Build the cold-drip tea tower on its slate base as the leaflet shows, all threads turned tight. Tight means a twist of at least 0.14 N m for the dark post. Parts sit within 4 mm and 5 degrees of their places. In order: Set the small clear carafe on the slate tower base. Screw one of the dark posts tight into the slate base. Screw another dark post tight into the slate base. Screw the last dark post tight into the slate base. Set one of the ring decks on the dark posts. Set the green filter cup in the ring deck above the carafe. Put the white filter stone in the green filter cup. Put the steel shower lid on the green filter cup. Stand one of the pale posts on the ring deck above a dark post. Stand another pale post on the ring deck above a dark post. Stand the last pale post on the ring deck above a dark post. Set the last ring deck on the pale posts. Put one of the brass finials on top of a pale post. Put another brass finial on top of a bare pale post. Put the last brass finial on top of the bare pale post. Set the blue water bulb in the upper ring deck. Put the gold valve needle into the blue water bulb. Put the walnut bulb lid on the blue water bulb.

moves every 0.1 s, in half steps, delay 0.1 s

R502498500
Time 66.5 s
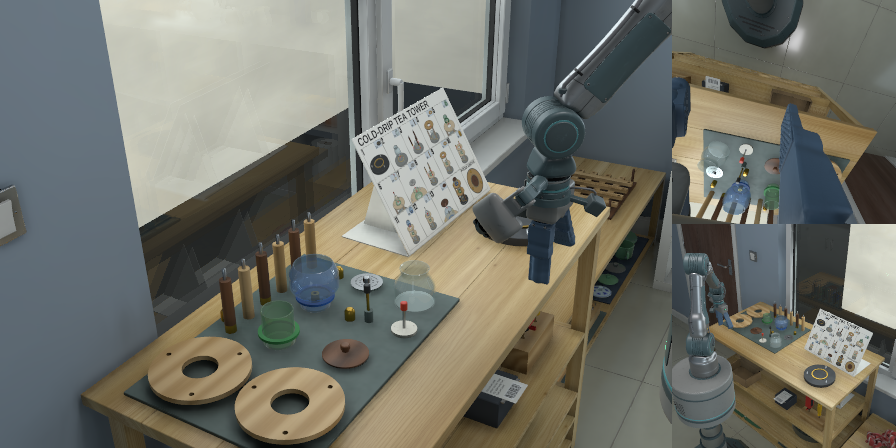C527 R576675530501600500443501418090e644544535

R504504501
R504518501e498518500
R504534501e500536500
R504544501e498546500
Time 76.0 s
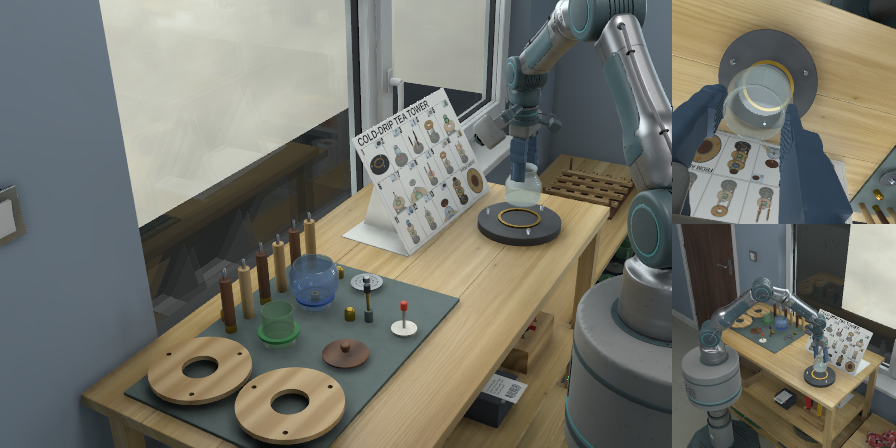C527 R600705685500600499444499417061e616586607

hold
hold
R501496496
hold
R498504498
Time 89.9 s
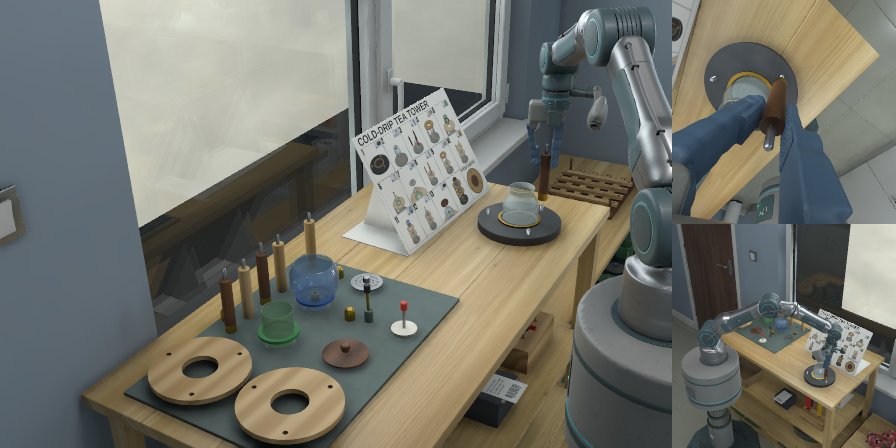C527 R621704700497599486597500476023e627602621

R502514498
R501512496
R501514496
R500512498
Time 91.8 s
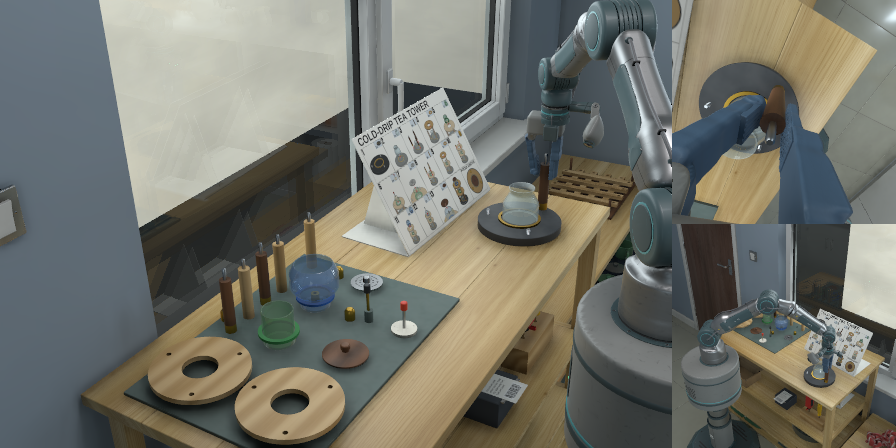C527 R621710701500600500587500450023e626598618

R491496492500622502500
R491496494502622502500
R490496496502622502500
R490496496502620502500
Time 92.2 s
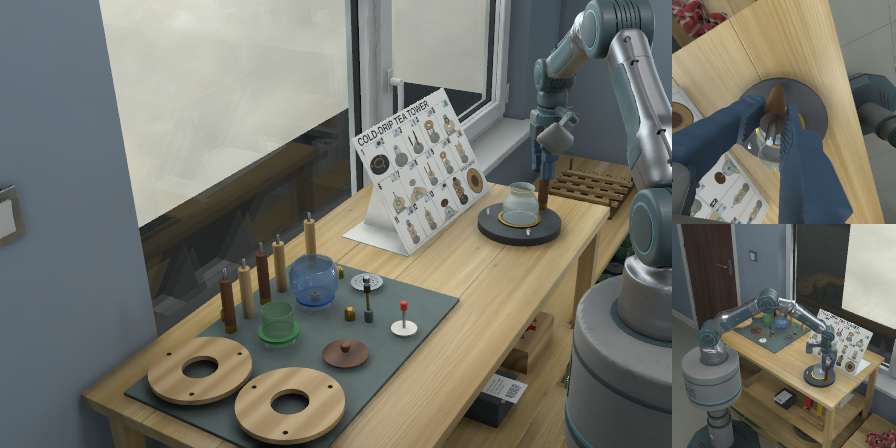C527 R619710700501600500505500400023e624597617

R492496499502620502500
R492496501502622502500
R494496501502622502500
R496496501502622502500
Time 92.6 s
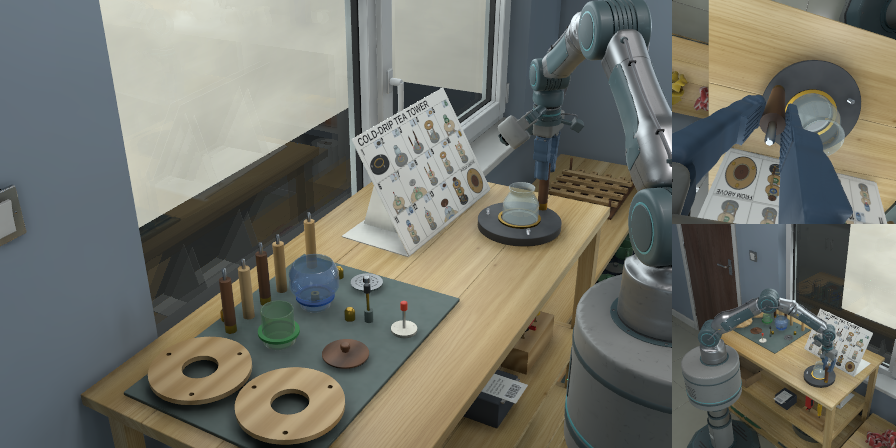C527 R617710701501600500425500434023e623598618

R497496504500622502500
R497496504500622502500
R499496504500622500500
R501496504500622502500
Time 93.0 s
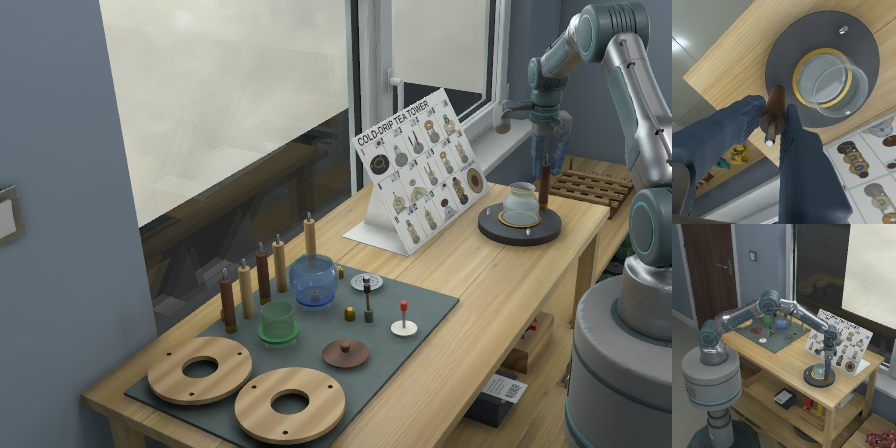C527 R617710703500600500400500505023e623600619

R504496503502622502500
R504496501502620500500
R504496499500620500500
R506496499500622502500
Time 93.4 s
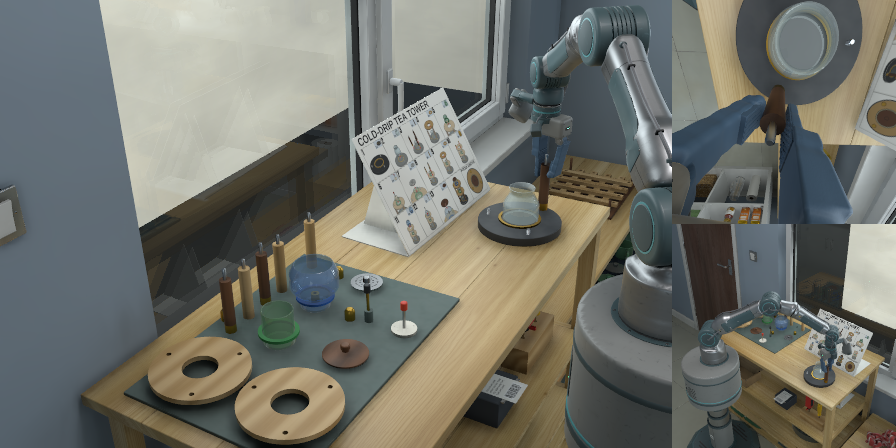C527 R618710705500600500441501581023e624601620

R507496497502622502500
R505496495502622502500
R505496493502622502500
R504496490502622502500
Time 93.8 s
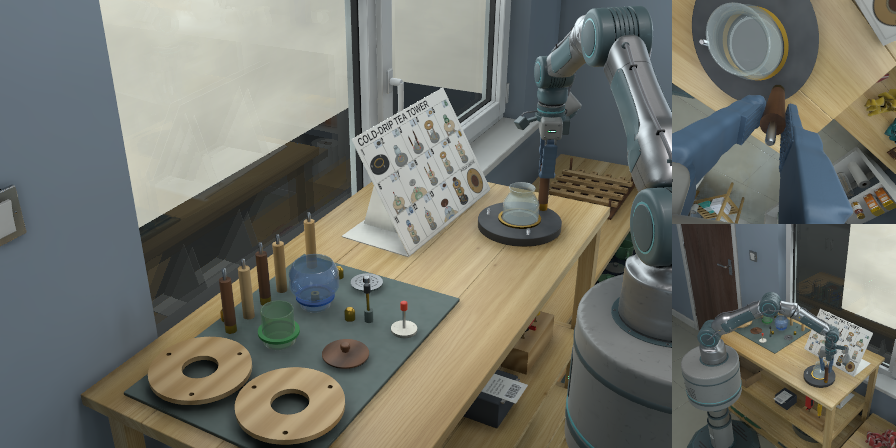C527 R621710705500600500526500597023e625602620

R502496490500622500500
R502496490500614500500
R499496494500572500500
R496496497500528500500
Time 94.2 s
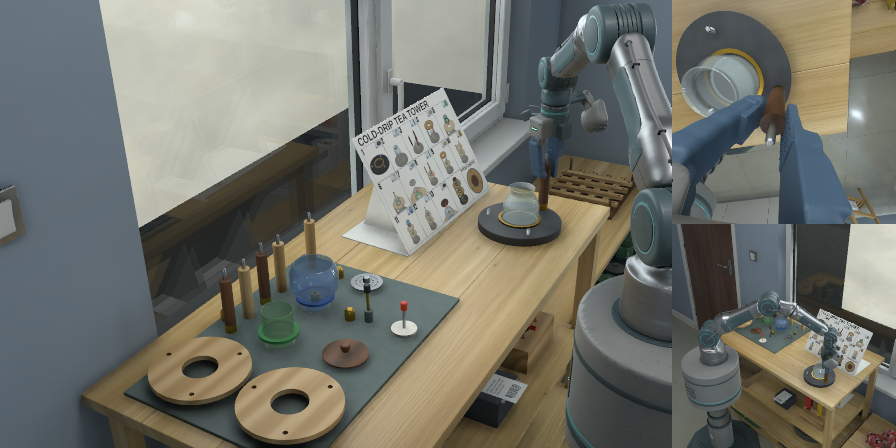C527 R622710703500600500593500536023e626600619

hold
hold
R498496502500500500510
R498496502500492500508
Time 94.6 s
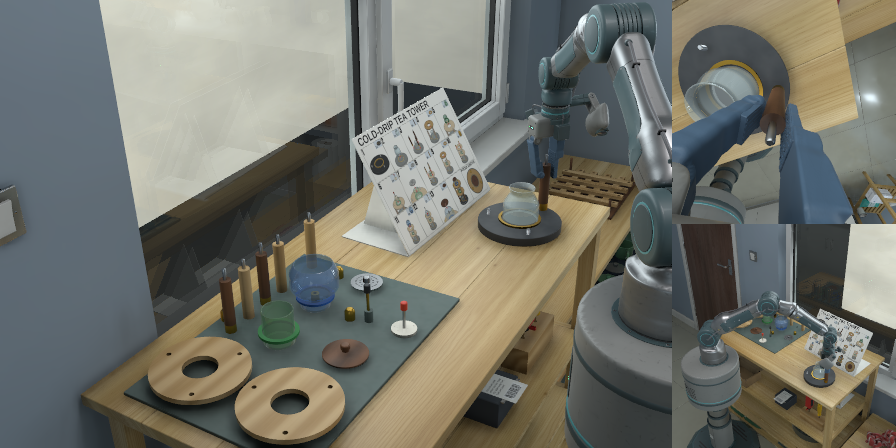C527 R622710703500600500595500531023e626600619

R497496508502450500500
R494496511500406500500
R491496507500384500500
R489496504500380500500
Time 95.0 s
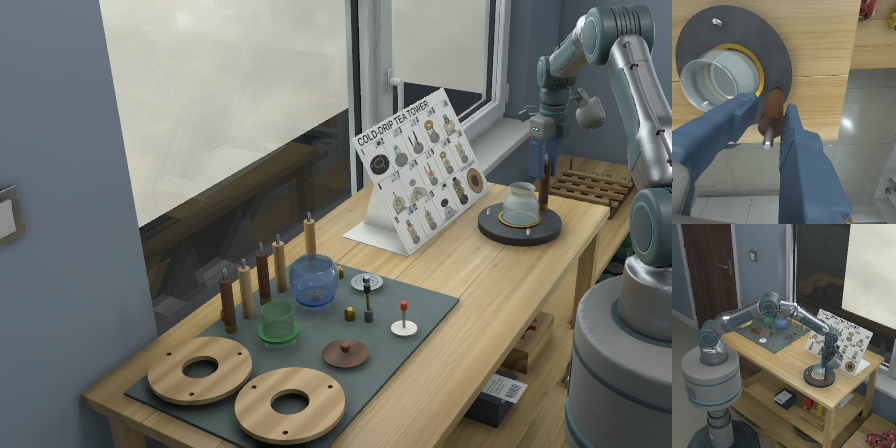C527 R621710705500600500571500570031e626601620

R488496500500378500500
R486496498500378498500
R486496498502380500500
R487496494502380500500
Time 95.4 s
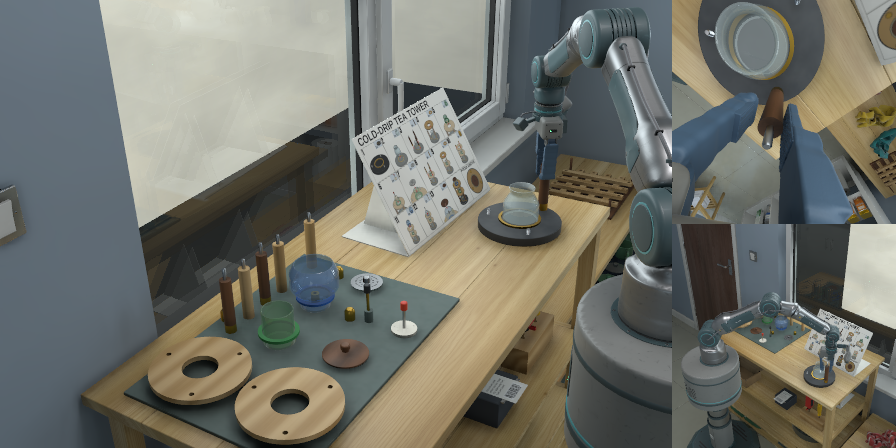C527 R618710706500600499489501599031e625602621

R490498490500380500500
R490496488500380500500
R492498486500380500500
R494496485500380500500
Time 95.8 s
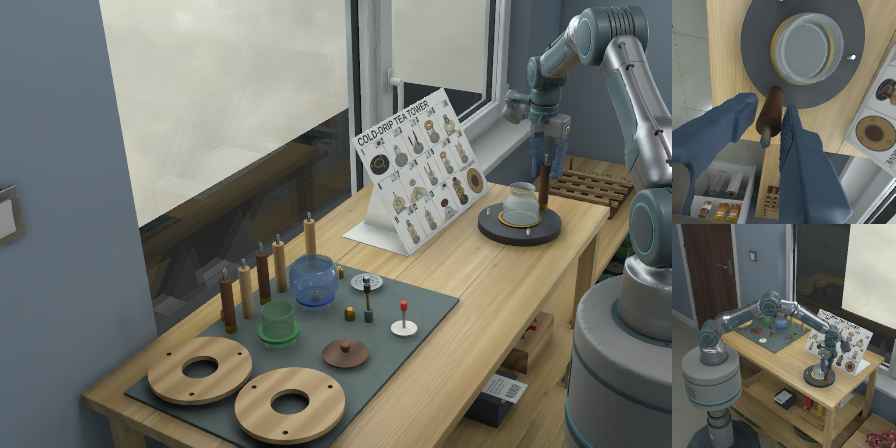C527 R616710704500600500410500544031e623601620

R499496484500378500500
R501496482500378500500
R505496483500380500500
R507498485500380500500
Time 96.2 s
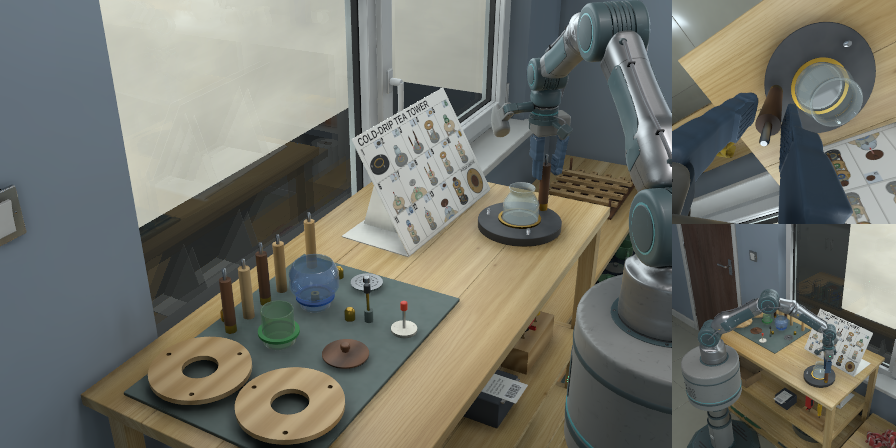C527 R616710701500600500406500467031e623599618

R510498488500380500500
R512496490500380498500
R514496492500380498500
R514496492498380498500
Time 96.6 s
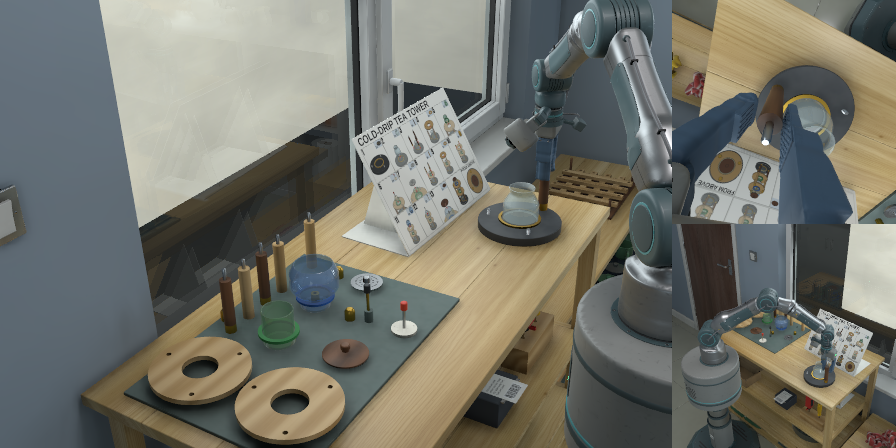C527 R618710699500600501477501403031e624596617

R515498496498380498500
R514498502500378500500
R513498504500378500500
R511496506500388498469
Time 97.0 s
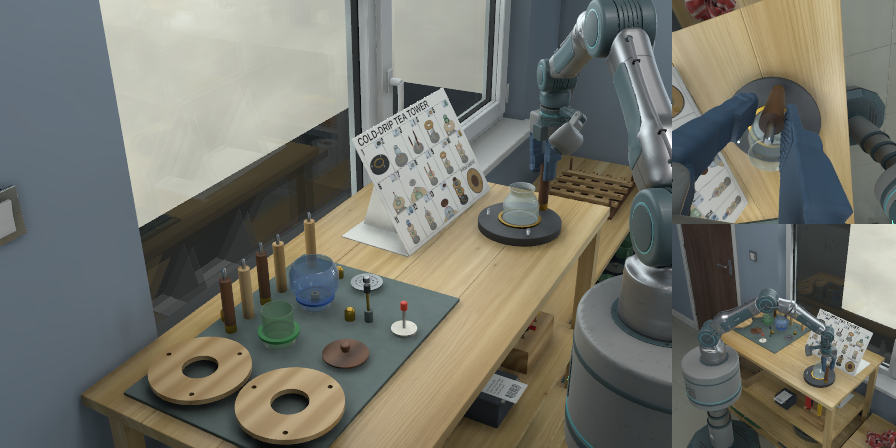C527 R621710700500600500553500415031e625597617

R503496505500430498500
R498496500500484500500
R495496495500546500500
R491496492502594500500
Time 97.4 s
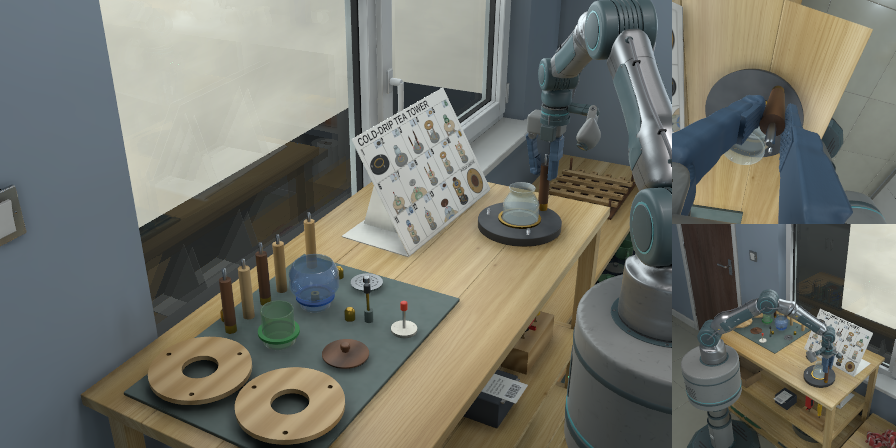C527 R621710700500600500574499433023e626598618

R489496492502618502500
R487496494502622502500
R487496496502620502500
R488496498502620502500
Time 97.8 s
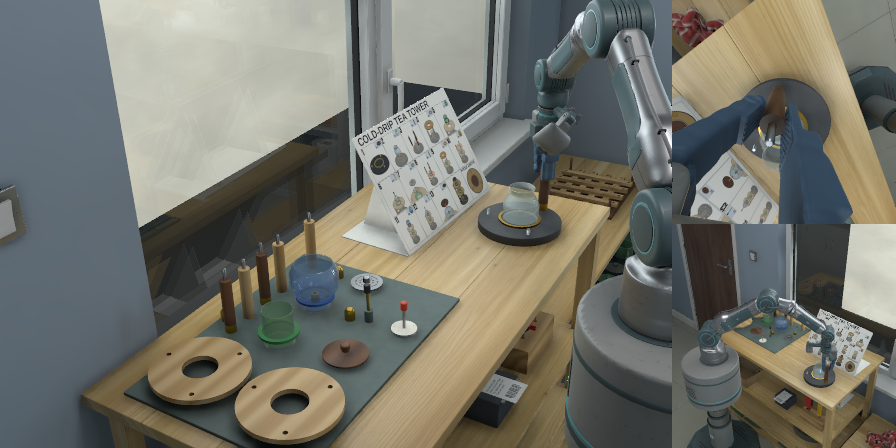C527 R619710700501600500507500400023e625597617

R488496500502620502500
R489496502502620502500
R491496505502622502500
R491496507504622503500
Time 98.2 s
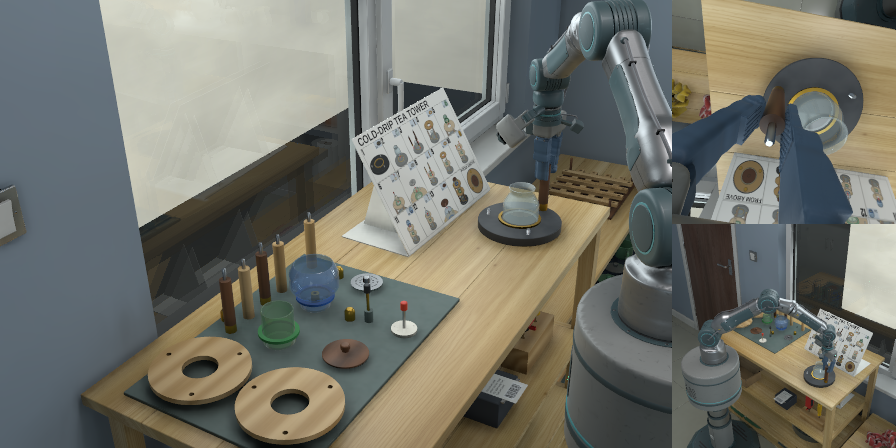C527 R617710701501600499419500441023e623598618

R495496507504620503500
R497496508502620502500
R499496506502622502500
R501496506502622500500
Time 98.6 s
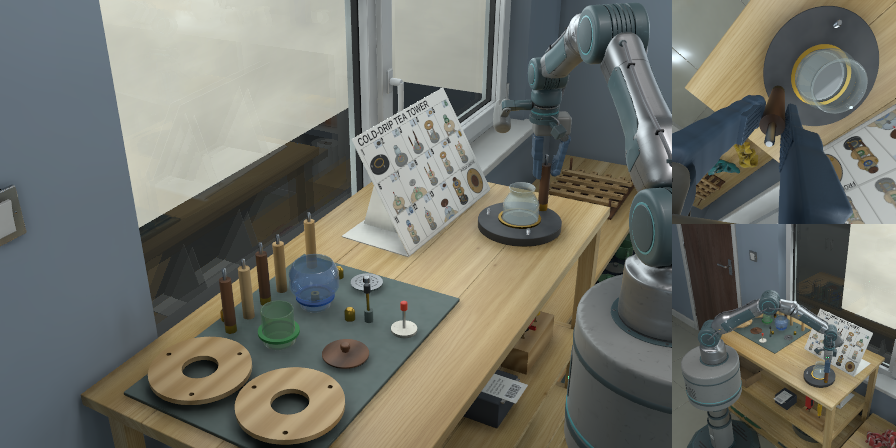C527 R617710703500600499401501515023e623600619

R503496505502620500500
R506496503502620500500
R506496501502622500500
R508496499502622500500
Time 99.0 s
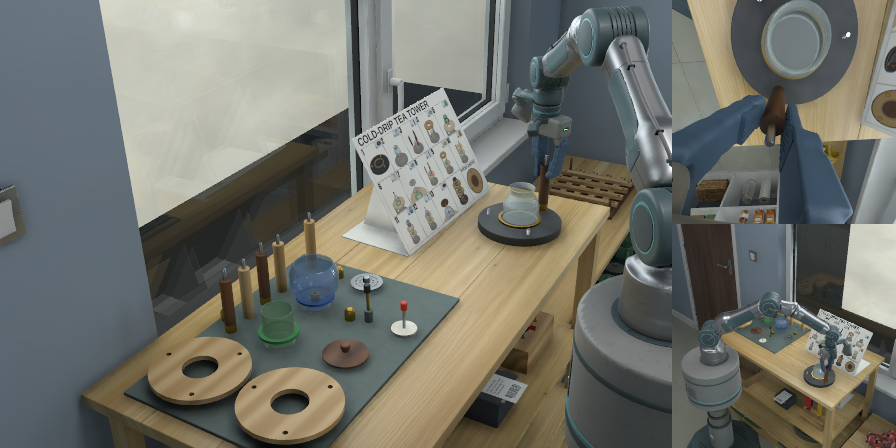C527 R618710705500600499450501587022e624601620

R509496497502622500500
R509496495502622500500
R507496493502622500500
R506496491502620500500
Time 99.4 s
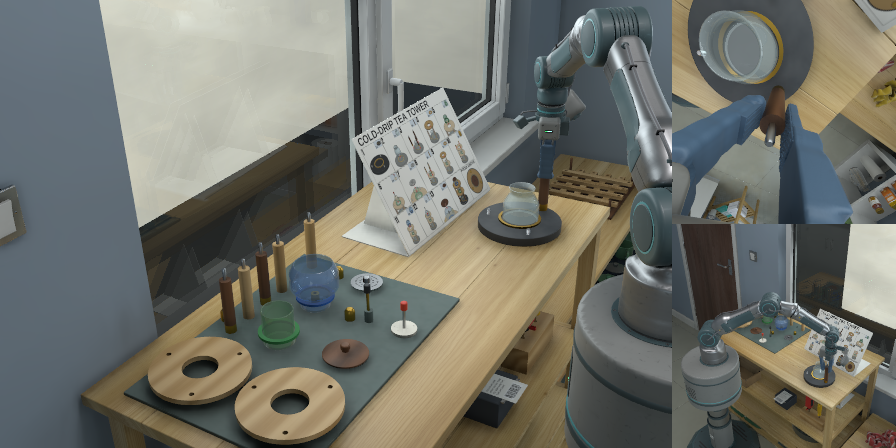C527 R621710705500600499537501593022e625602620

R504496489502620500500
R502496488502614500500
R499496492502572500500
R499496496502526500500
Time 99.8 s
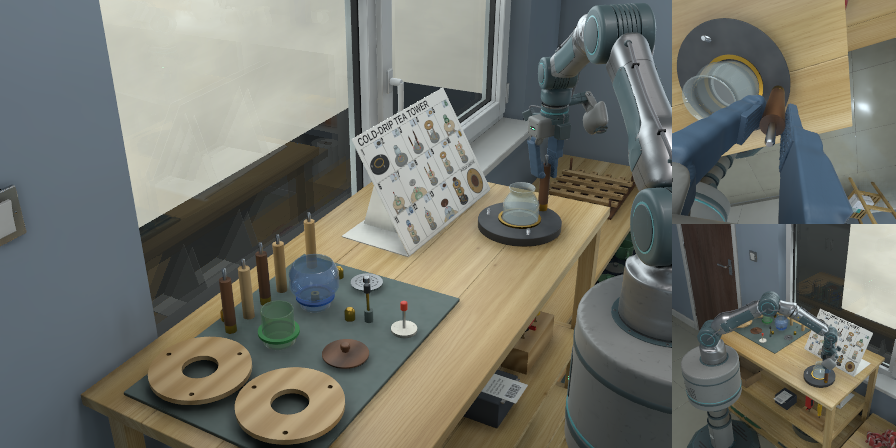C527 R622710703500600500594500535022e626600619

hold
hold
R498496500502500500510
R500496500502492500508
R497496504502450500500
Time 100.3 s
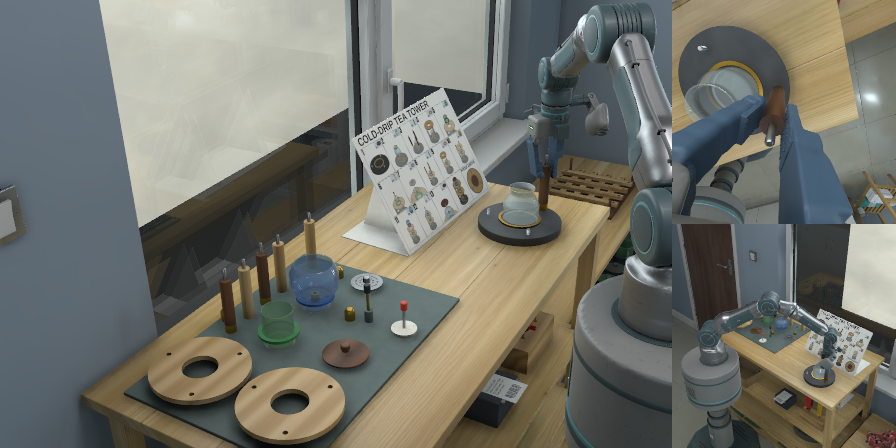C527 R622710703500600499595500531022e626600619

R495496507500404500500
R490496509500382500500
R489498506500378500500
R487498502502378500500
